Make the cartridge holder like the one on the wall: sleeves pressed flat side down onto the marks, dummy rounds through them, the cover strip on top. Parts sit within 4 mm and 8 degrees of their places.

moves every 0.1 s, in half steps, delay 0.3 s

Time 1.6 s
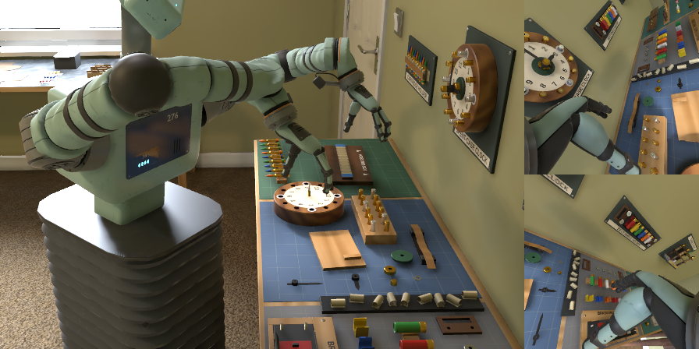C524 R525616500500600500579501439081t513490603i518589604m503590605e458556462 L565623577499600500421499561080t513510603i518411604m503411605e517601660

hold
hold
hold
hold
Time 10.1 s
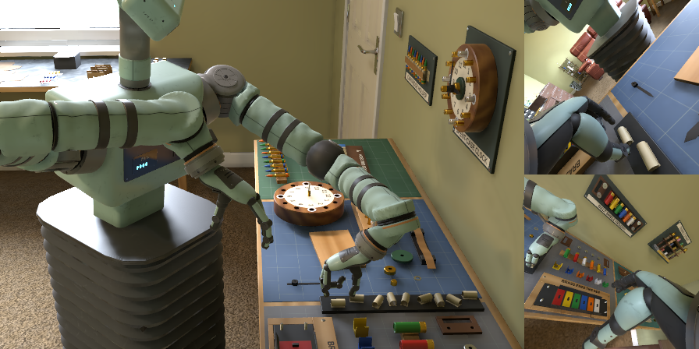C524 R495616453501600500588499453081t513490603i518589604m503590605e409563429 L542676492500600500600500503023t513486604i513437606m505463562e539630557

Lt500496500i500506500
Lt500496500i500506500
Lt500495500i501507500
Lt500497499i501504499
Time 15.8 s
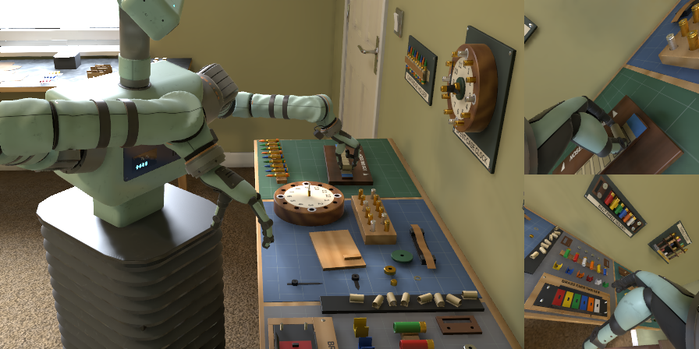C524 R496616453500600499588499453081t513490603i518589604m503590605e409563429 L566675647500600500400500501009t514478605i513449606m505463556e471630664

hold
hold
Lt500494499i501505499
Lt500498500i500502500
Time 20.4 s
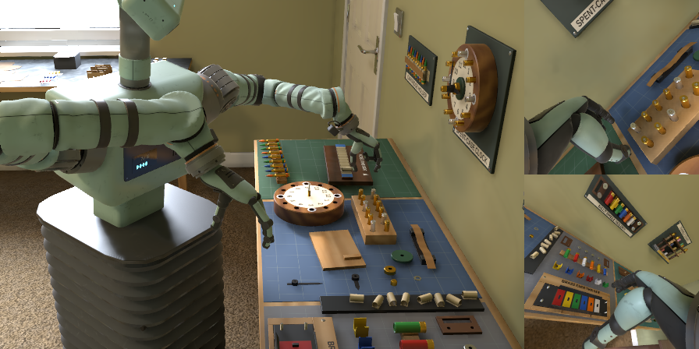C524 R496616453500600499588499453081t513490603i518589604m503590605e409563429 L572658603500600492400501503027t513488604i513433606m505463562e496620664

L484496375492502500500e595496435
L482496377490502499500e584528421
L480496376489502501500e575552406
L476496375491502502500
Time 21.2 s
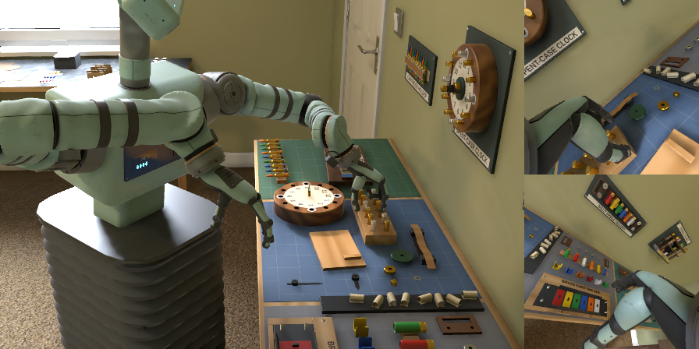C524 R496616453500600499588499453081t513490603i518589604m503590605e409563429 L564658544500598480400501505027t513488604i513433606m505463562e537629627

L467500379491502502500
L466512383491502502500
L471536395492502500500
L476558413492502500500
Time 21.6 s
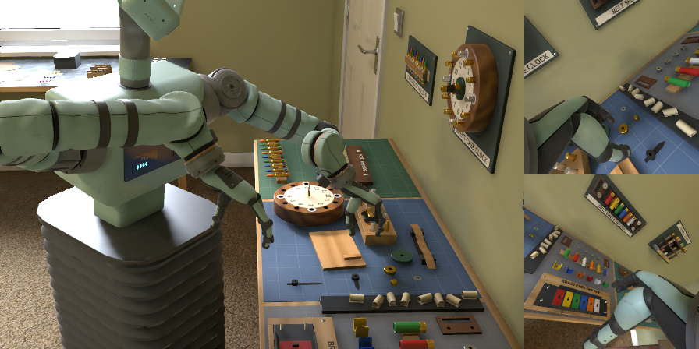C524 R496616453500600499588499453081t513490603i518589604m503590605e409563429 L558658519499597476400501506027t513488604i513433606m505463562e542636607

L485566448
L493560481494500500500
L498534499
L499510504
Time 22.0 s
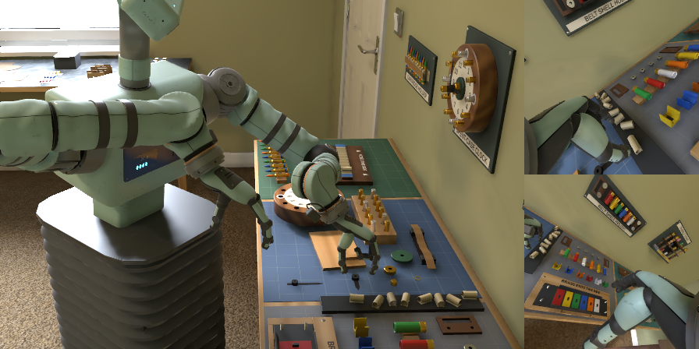C524 R496616453500600500588499453081t513490603i518589604m503590605e409563429 L552667497498596471400501508027t513488604i513433606m505463562e539643585

hold
hold
hold
hold
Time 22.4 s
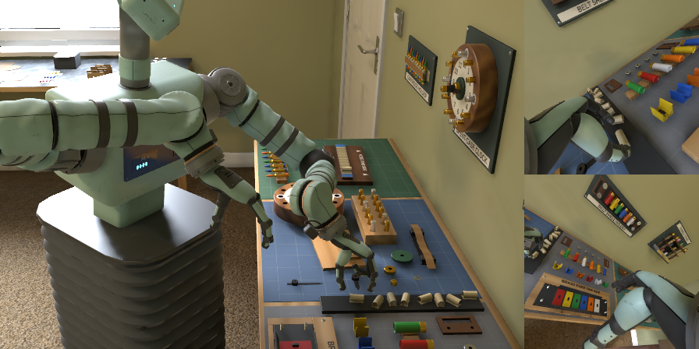C524 R496616453501600499588499453081t513490603i518589604m503590605e409563429 L551674496498595469400501507027t513488604i513433606m505463562e537646585

L499496502
hold
L499496504
hold
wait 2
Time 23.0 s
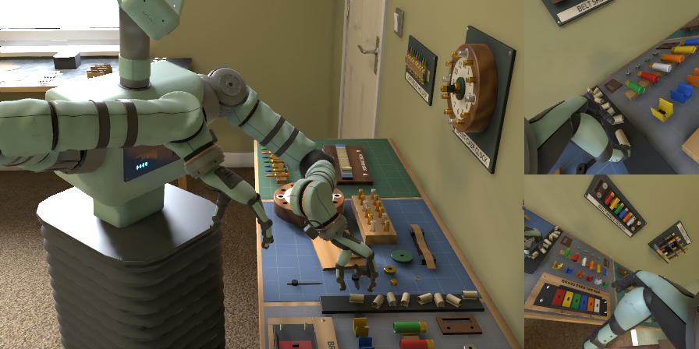C524 R496616453501600500588499453081t513490603i518589604m503590605e409563429 L552674496498595469400501507027t513488604i513433606m505463562e537646585

L502514501500502500500t500495500i500505500
L504528501
L501524502500502500500i500506500
L499512502t500496500i500506500
L499504502t500496500i500506500
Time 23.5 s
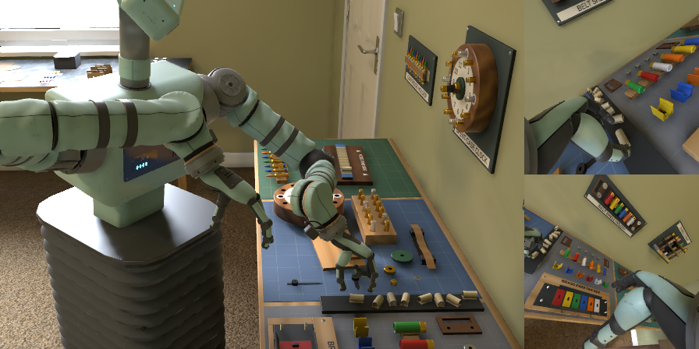C524 R496616453501600500588499453081t513490603i518589604m503590605e409563429 L552676496498595469400500508026t513487604i513434606m505463562e537647586

L498500501t500496500i500506500
Lt500496500i500506500
Lt500496500i501506500
Lt500496500i501507500
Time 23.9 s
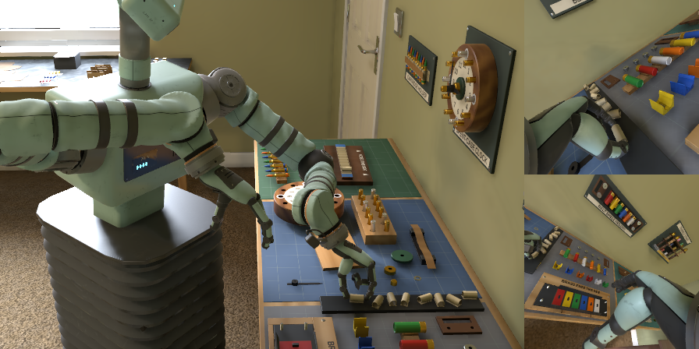C524 R496616453501600500588499453081t513490603i518589604m503590605e409563429 L552680496498595469400500509017t513482604i513442606m505463562e536647587

L499492502t500499500i500503499e507492498
L499466504t500495499i500506498m500500499e512486495
L500436508t500494499m500500497e514482495
L508414531t500492498i501506498e519474514
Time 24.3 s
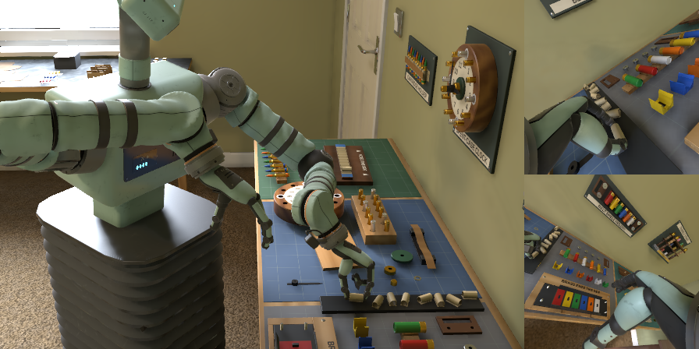C524 R496616453501600500588499453081t513490603i518589604m503590605e409563429 L552680496497595469400500509011t513479605i513447606m505463562e536647587

L517408559500498500500t500493499m500500497e522466539
L528430588m500500497
L534460611
L538482620502498501500
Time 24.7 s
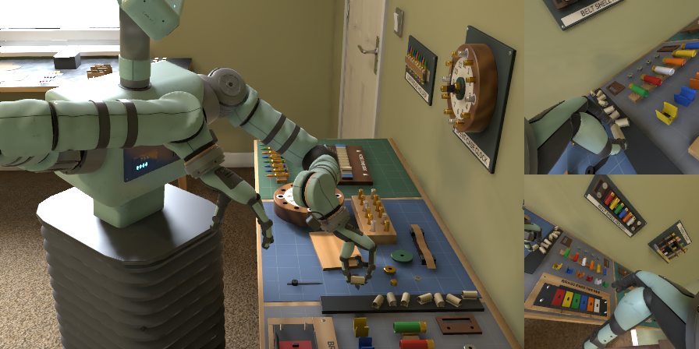C524 R496616453501600500588499453081t513490603i518589604m503590605e409563429 L553668499498595469400500509010t513479605i513449605m505463560e539643588

L537494622
L537498622
L536496620500498500500t501494498m500500498
L531496620
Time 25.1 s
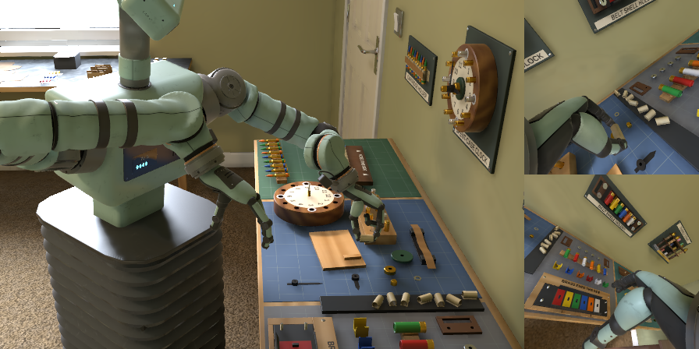C524 R496616453501600500588499453081t513490603i518589604m503590605e409563429 L562658525498595469400500507010t513479605i513449605m505463557e540633617

L527498623502498501500e441432604
L522498624e432436591
L516498623e422452580
L511498621500498500500e413482568
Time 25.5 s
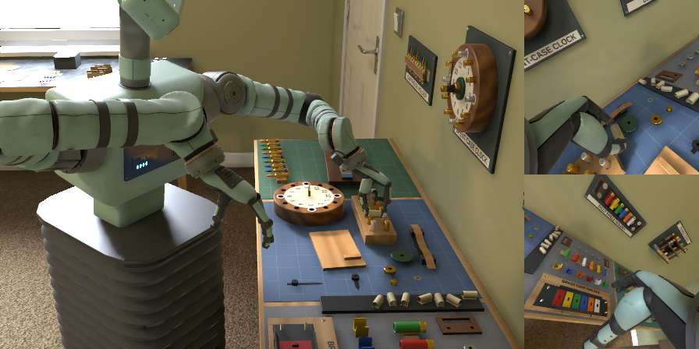C524 R496616453501600500588499453081t513490603i518589604m503590605e409563429 L569658549498595468400500507010t513478604i513449605m505463556e532623638

L506500624500496500500
L500500629
L494500629502496499500
L488500627
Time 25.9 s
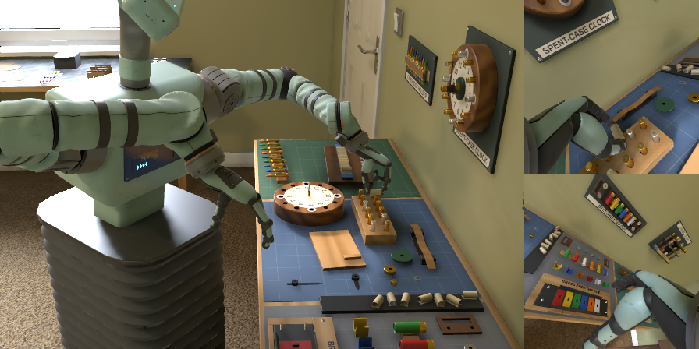C524 R496616453500600500588499453081t513490603i518589604m503590605e409563429 L574657575497595468400500507009t513478604i513449605m505463555e515613657

L482500626
L478500627
L476500626501496502500
L475504624e434510505
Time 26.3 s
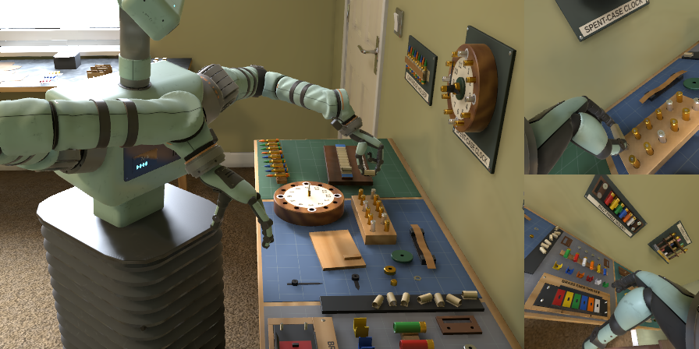C524 R496616453500600500588499453081t513490603i518589604m503590605e409563429 L573657604499595469400501505009t513478604i513449605m505463555e493614666

L475510622500498500500
L478530610
L481550594
L486558560502498501500t502494499i501504499
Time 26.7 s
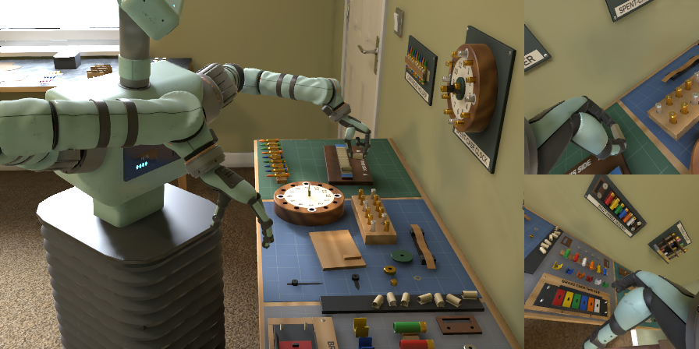C524 R496616453500600499588499453081t513490603i518589604m503590605e409563429 L569658632499595469400500503009t513478604i513449605m505463555e476614669

L491554526
L496532507
hold
hold
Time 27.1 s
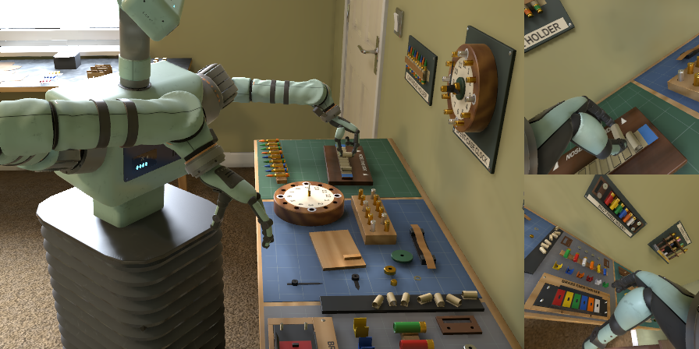C524 R496616453500600499588499453081t513490603i518589604m503590605e409564429 L566668652499595468400500502009t513478604i513449605m505463555e470622667

hold
hold
hold
hold
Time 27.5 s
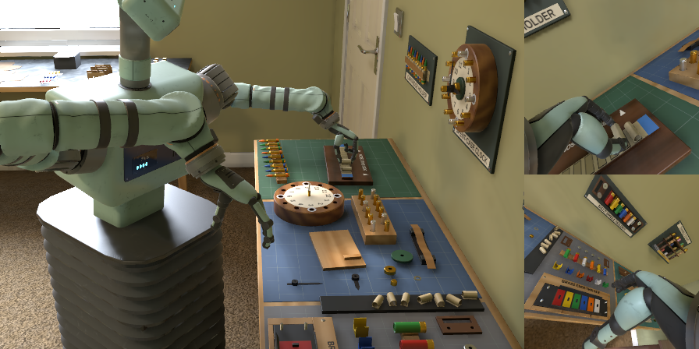C524 R496616453500600499588499453081t513490603i518589604m503590605e409563429 L566672653499595469400500502009t514478604i514449605m505463555e470624667

hold
L496496499
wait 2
L498496499
hold
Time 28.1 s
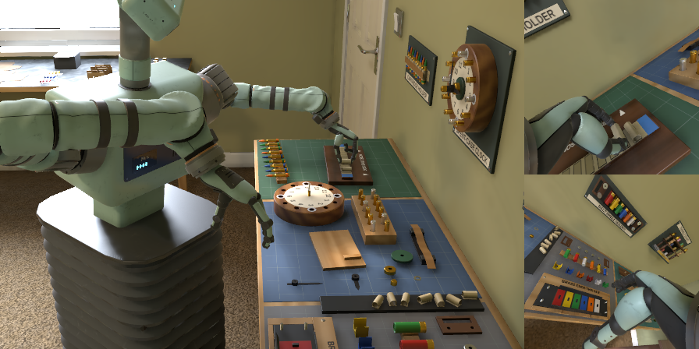C524 R496616453500600499588499453081t513490603i518589604m503590605e409563429 L565672653499595469400500502009t514478604i514449605m505463555e470624667

hold
L498504499
L498510499501498498500
L498512499
L496510499
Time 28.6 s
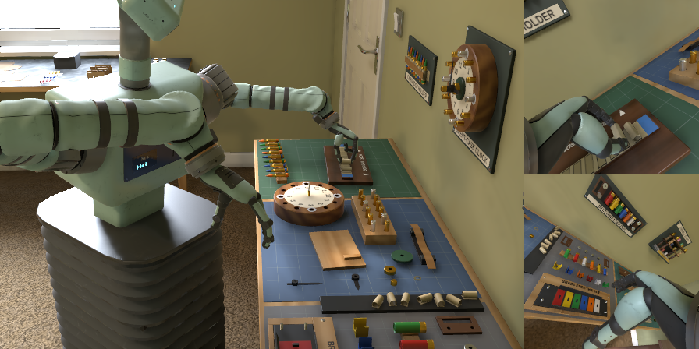C524 R496616453500600499588499453081t513490603i518589604m503590605e409563429 L565672653499595469400500501009t514478604i514449605m505463555e470624667

L496506499
L498502499
hold
hold
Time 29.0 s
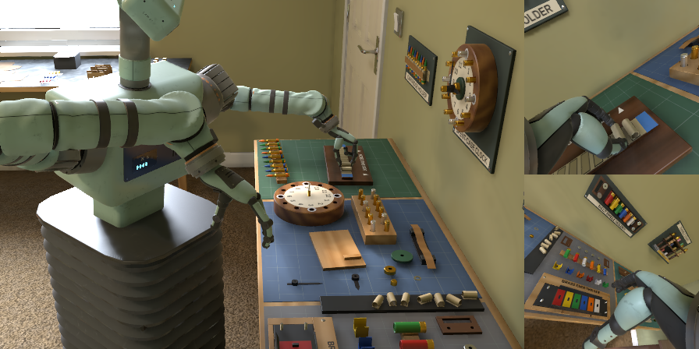C524 R496616453500600499588499453081t513490603i518589604m503590605e409563429 L565675653500595469400500501009t514478604i514449605m505463555e470626666

hold
Lt500497500i500502500
L496496499t500501500i500501500
Li500499500
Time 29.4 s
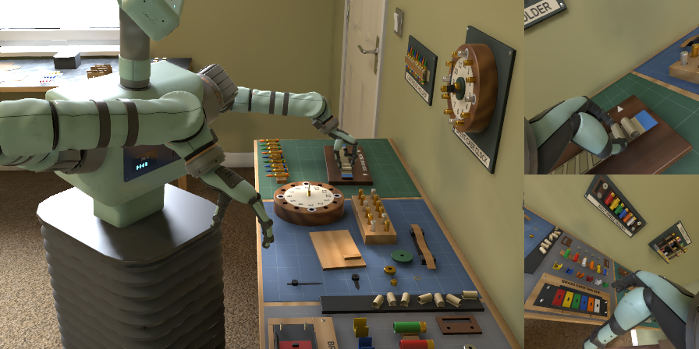C524 R496616453500600499588499453081t513490603i518589604m503590605e409563429 L566676653500595469400500501009t514478604i514449605m505463555e470627666

L496496501t500502500i500499500
L494496500t500502500i500498500
Lt500502500i500497500
L496486499t500508500i500488500m500500502
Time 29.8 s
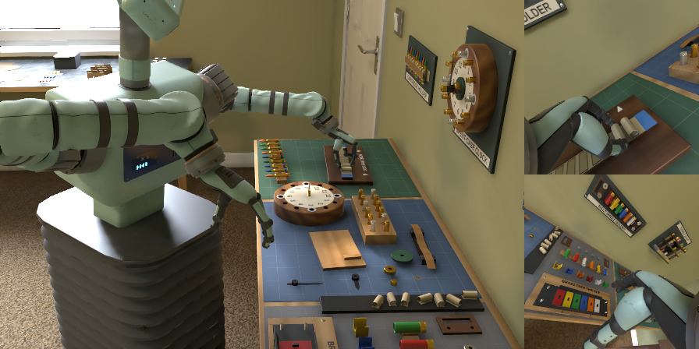C524 R496616453500600499588499453081t513490603i518589604m503590605e409563429 L565676653500595469400500501012t514480604i514448605m505463555e469627666

L501474498t499508500i499487500m500502503
L523472500t499505500m500500505
L543476501m500500505
L535490501
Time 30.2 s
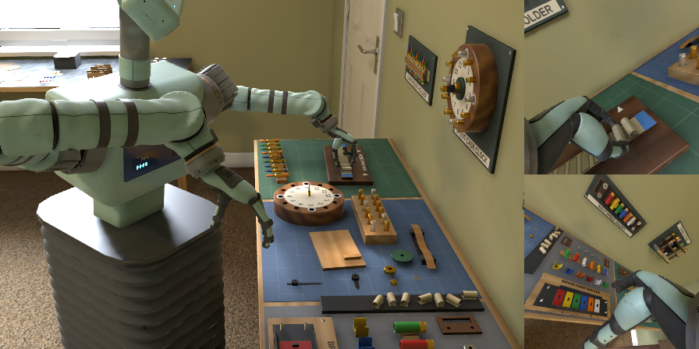C524 R496616453500600499588499453081t513490603i518589604m503590605e409563429 L565674653500595469400500501020t514485604i513440606m505463556e469626666

L510504501
L498504499m500500501
L496502499
L496502499
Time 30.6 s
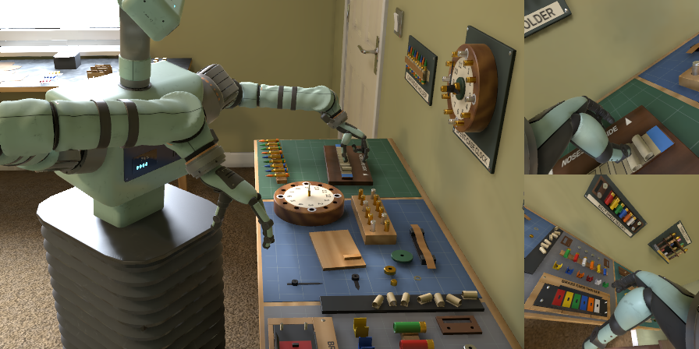C524 R496616453500600499588499453081t513490603i518589604m503590605e409564429 L572672653500595469400500501027t513488604i513433605m505464561e476624667

L498504499
L498504499
hold
hold
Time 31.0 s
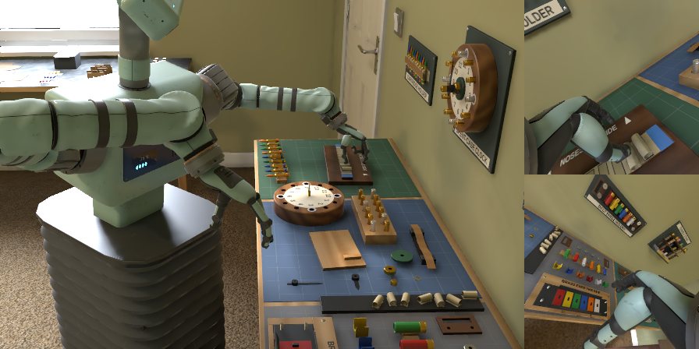C524 R495616453501600499588499453081t513490603i518589604m503590605e409563429 L572672653500595469400500501026t513488604i513433605m505464562e476625666

L498498501
L498488499500502500500
L498462491500512500500t499501501
L498436479501526498500t499500500
L494434445501542498500
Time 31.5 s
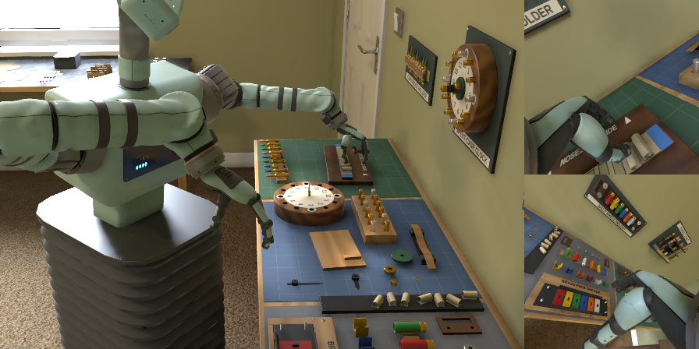C524 R496616453500600499588499453081t513490603i518589604m503590605e409564429 L572672653499595469400500501026t513488604i513433605m505464562e476624667

L494444409500554500500
L494464386500560500500
L494484378498558501500
L494494376498556501500
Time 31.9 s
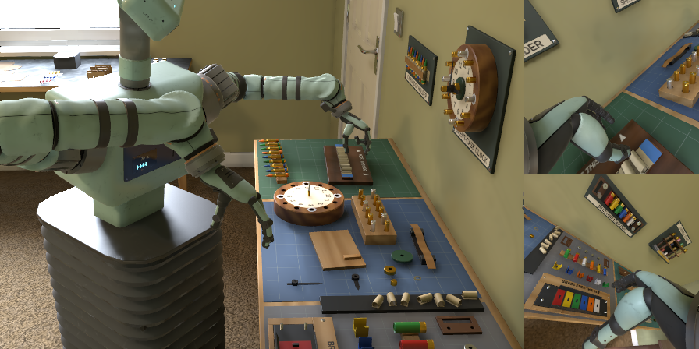C524 R496616453500600499588499453081t513490603i518589604m503590605e409563429 L571661644493595471403500525026t512488605i513433605m505464562e479619668

L494496376500554500500
L492496376500552500500
L492496378498552499500
L492496376498550499500
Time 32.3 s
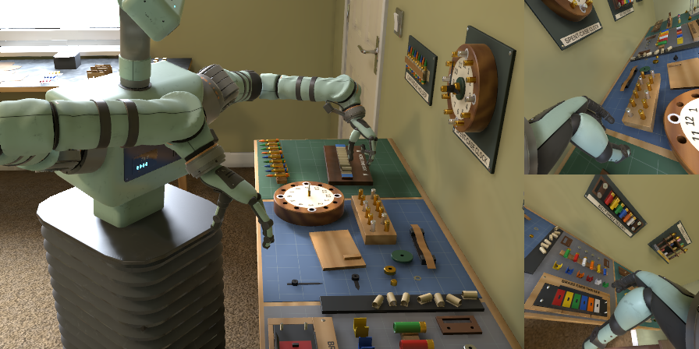C524 R496616453500600499588499453081t513490603i518589604m503590605e409563429 L570658617480595477423500564026t512488604i513433605m505464562e490618666

L492496376498548499500e590500452
L492496376500546500500e590504442
L492496376500544500500e591508432
L492496376498542499500e589520418
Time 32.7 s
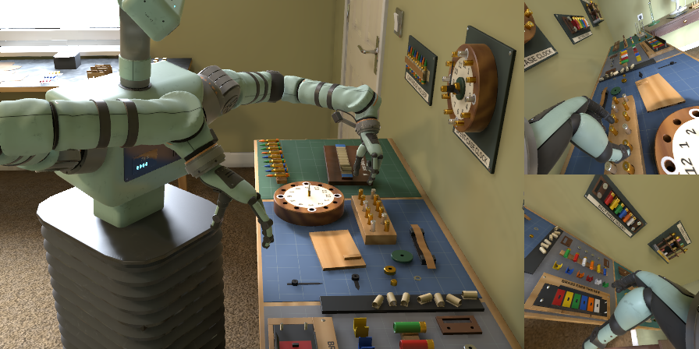C524 R496616453500600499588499453081t513490603i518589604m503590605e409563429 L568658590473595486454500589026t512488604i513433605m505464562e508616660

L492494376498540499500e581532408
L492494376498538499500
L492496376498536499500
L491496373498534499500
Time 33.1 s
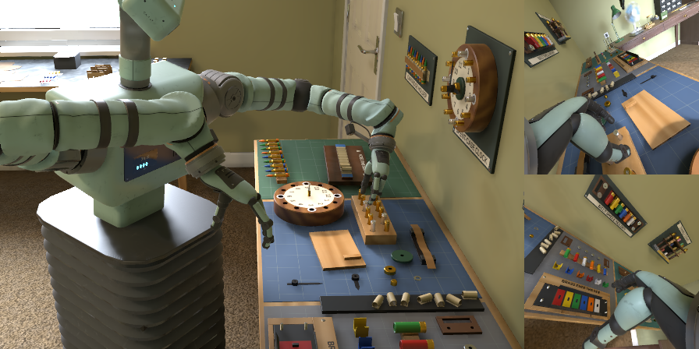C524 R496616453500600499588499453081t513490603i518589604m503590605e409563429 L566658563469595496486499599026t512488604i513433605m505464562e528618645

L491496373499534498500
L491496373501532498500
L490498375501530498500
L490502375499528498500
